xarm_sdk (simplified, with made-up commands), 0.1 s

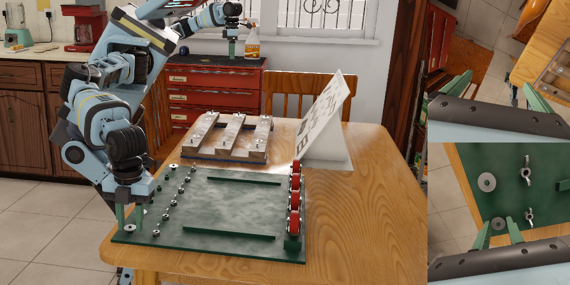R 142 -824 789, 0 0 -100, 98 -20 0, 34. L 448 377 1019, 1 0 -100, 0 -100 0, 110. Base. Camera 311 -1791 1338, 3 94 -33, 100 -2 2
right.set_servo_cartesian([141.9, -824.5, 788.5, 180.0, -0.1, 78.3])
right.set_gripper_position(259)
left.set_servo_cartesian([448.5, 377.2, 1019.4, -179.8, -0.3, 0.0])
left.set_gripper_position(850)
base.move(0.0, 0.0, 0.0)

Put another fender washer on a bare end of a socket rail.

right.set_gripper_position(178)
left.set_servo_cartesian([448.6, 377.1, 1019.2, -179.8, -0.3, 0.0])
